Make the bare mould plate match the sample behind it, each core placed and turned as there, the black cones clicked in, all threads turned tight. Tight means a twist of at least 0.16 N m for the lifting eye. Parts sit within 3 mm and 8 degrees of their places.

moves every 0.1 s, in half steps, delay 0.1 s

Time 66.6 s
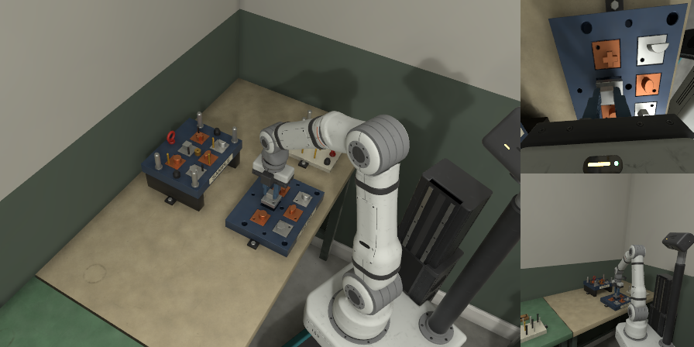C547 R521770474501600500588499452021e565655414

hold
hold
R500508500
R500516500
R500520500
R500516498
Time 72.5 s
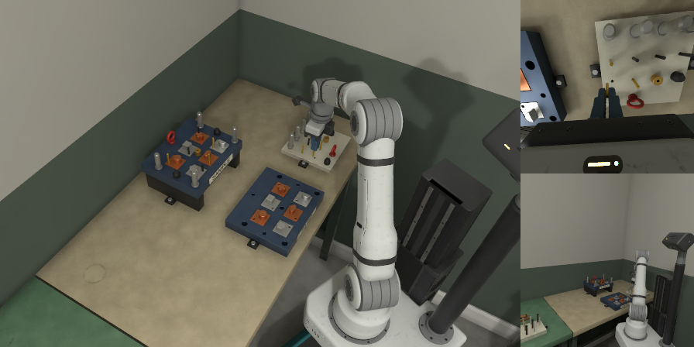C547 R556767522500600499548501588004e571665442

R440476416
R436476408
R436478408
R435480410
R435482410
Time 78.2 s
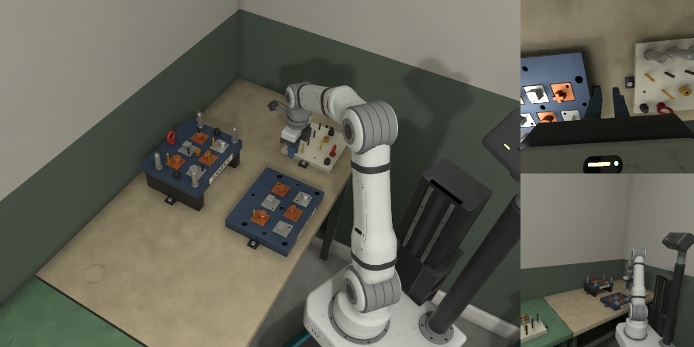C547 R539764514500600499548501588017e566663436

R551512597
R548514590
R539516576
R527522555
R517528534
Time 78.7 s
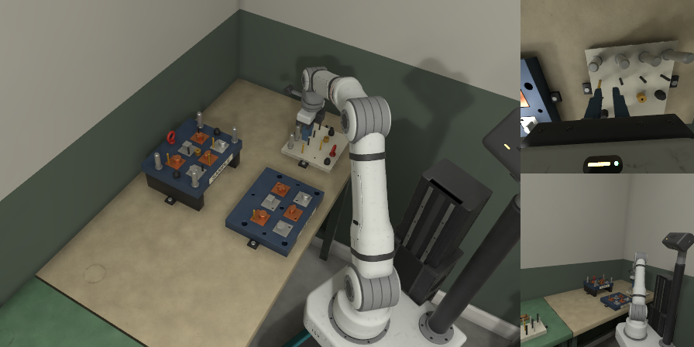C547 R551767537500600499548501588017e568673453

R510532519
R505532507
R500528502
R500520500
R500510498
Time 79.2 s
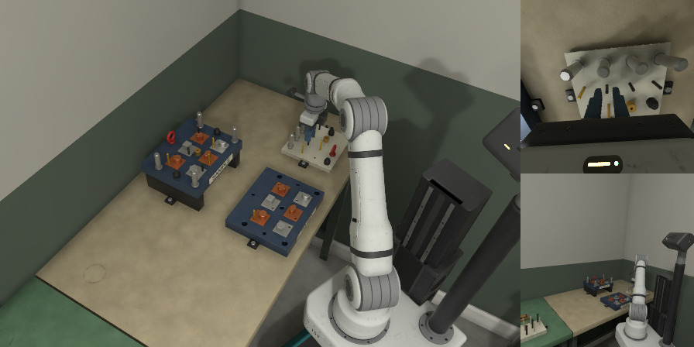C547 R554774542500600499548501588017e568677459

R500504498
hold
hold
R500500500500500500482
hold
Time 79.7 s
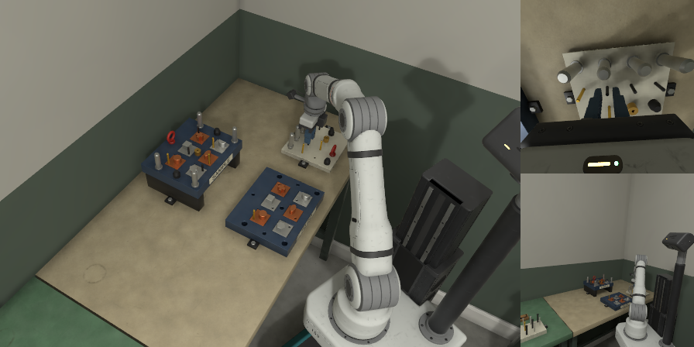C547 R554776542501600499548500588017e568678459

hold
hold
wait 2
R500498500
R500488500
R500476500
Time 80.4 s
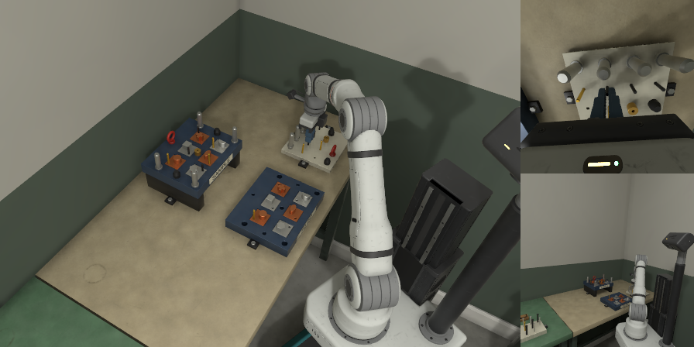C547 R554776542501600499548500588004e568678459

R500464500
R498456498
R498452491
R496450483
R493450468
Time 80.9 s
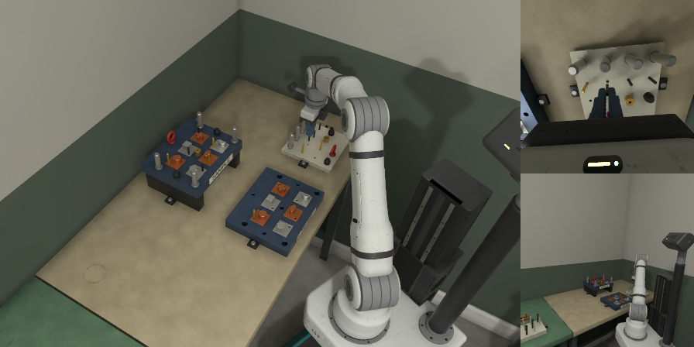C547 R554767541500600499548500588004e569675456

R490454451
R487462430
R482472414
R479480406
R482486404
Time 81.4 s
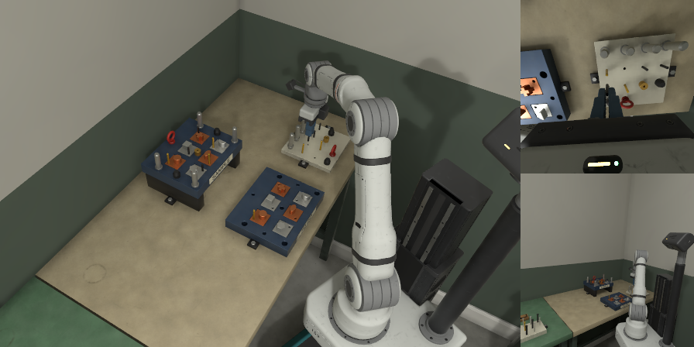C547 R551757527501600500548500588004e569665442

R482490404
R481492406
R479496406
R481498406
R481502406
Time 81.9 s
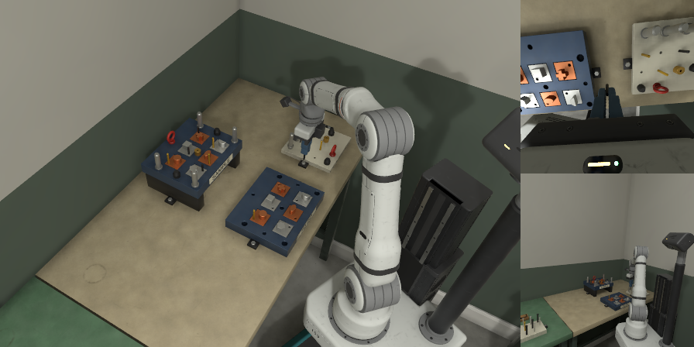C547 R546755503501600500548500588004e571657423

R481502406
R479504406
R479506406
R481510406
R481514406
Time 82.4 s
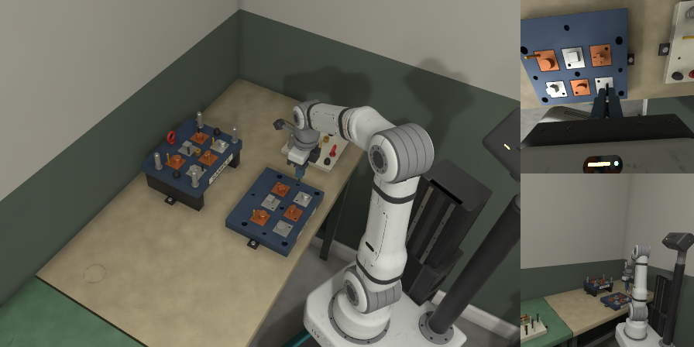C547 R541756479501600500548500588004e575652405

R481518406
R481524408
R484532421
R487538438
R490534459
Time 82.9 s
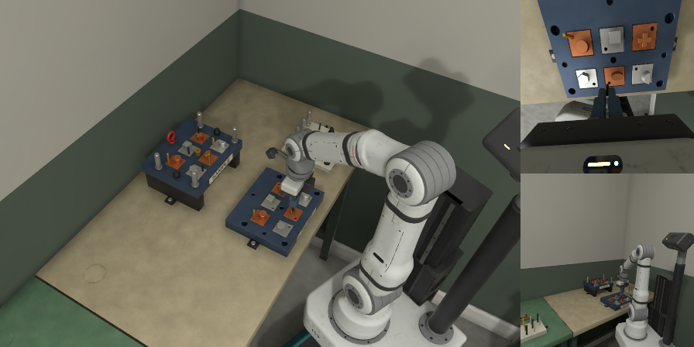C547 R537760458501600500548499588004e581652393

R495524474
R499510487
hold
R498500500
hold
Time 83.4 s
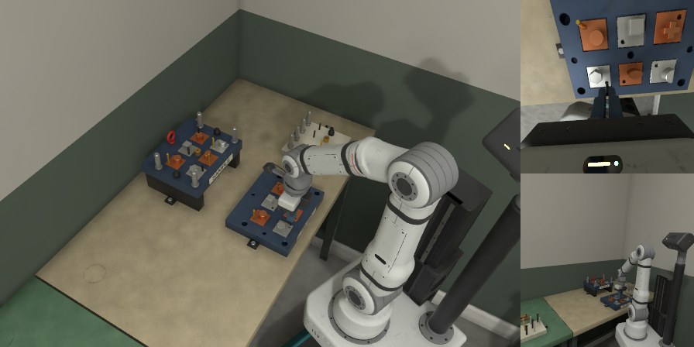C547 R535766450501600500548500588004e581652392

hold
R500506500
R500512500
R500516500
R500516500
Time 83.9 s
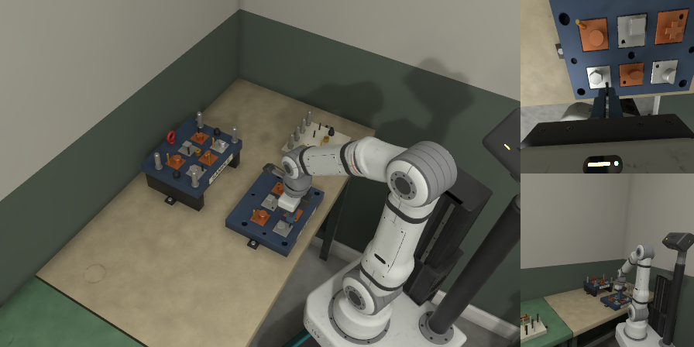C547 R535768450501600500548500588004e580652393

R500516500
R500516500
R500512500
R500508500
hold
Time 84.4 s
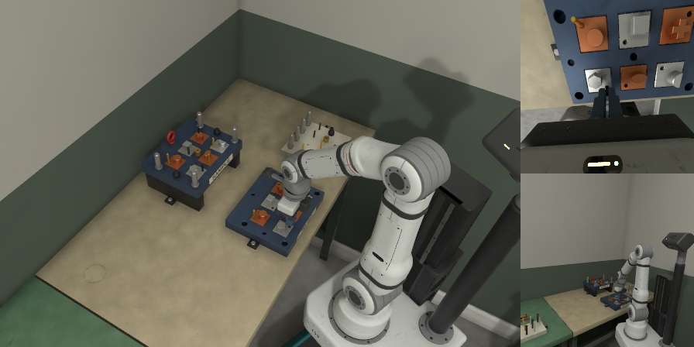C547 R535771450501600500548500588004e578652396

hold
R500500500500500500513
hold
hold
hold
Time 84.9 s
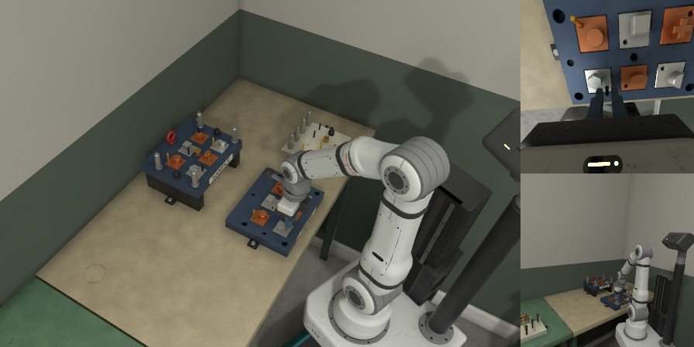C547 R535772450501600500548500588017e578652396

R500498500
R500486500
R500472502
R502470509
R504476517
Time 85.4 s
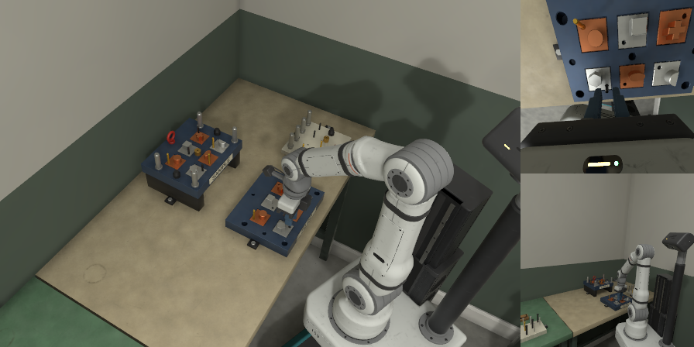C547 R535768450501600500548500588017e579652394

R508484537
R512488556
R518492578
R522494595
R525496604
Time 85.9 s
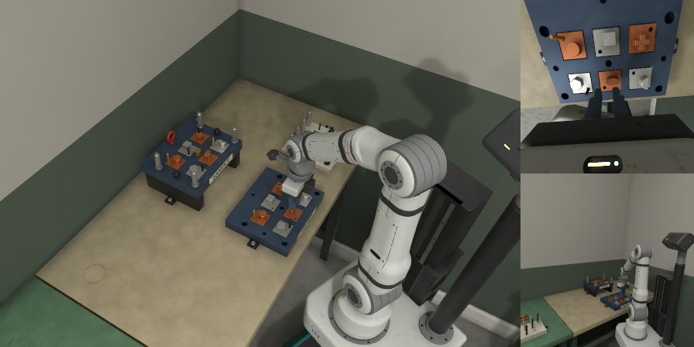C547 R538765461501600499548500588017e577652398

R524498606
R524498606
R524498606
R524500606
R524502606
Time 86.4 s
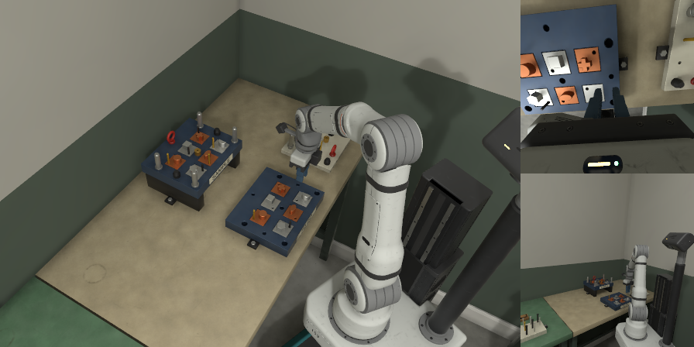C547 R544764490500600499548501588017e572655415

R524502606
R525502604
R525502604
R525504604
R524506606
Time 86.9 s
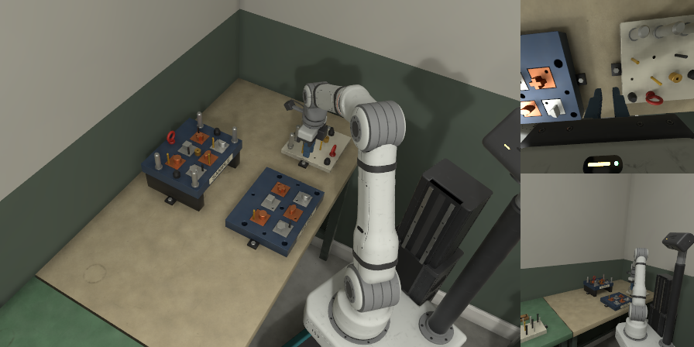C547 R551765516500600499548501588017e570662435

R524508606
R524510606
R523514601
R520518586
R516522569
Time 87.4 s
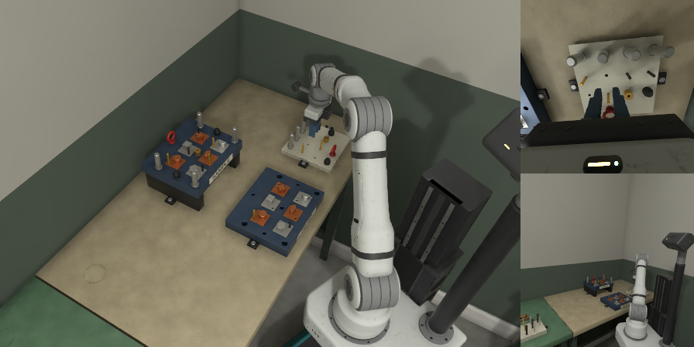C547 R557767543500600499548501588017e570674456

R510524547
R508526530
R503526513
R501524504
R498518500
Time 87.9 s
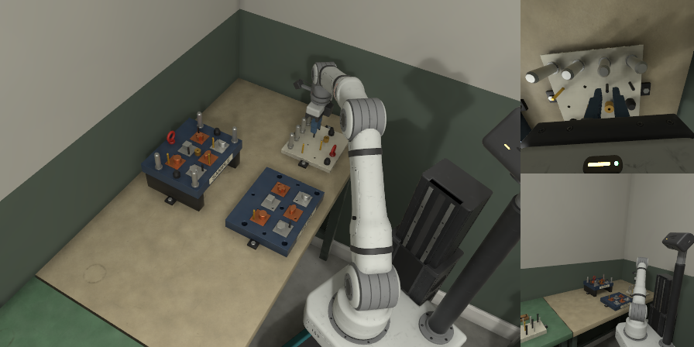C547 R559774552500600499548501588017e571683466

R498512498
hold
R500502500
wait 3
R500498500500500500482
hold
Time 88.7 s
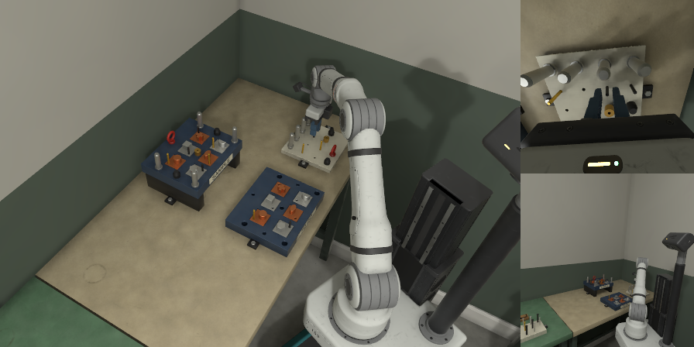C547 R559776552500600499548500588017e571684466

hold
hold
hold
hold
R500496500
R500488500
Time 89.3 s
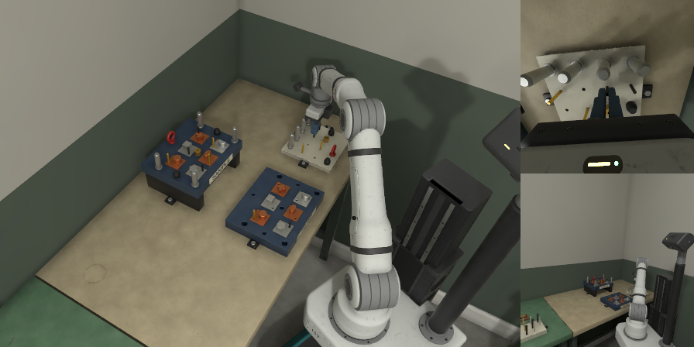C547 R559776552500600499548500588004e571684466

R500478500
R500470498
R497464495
R494460489
R487458475
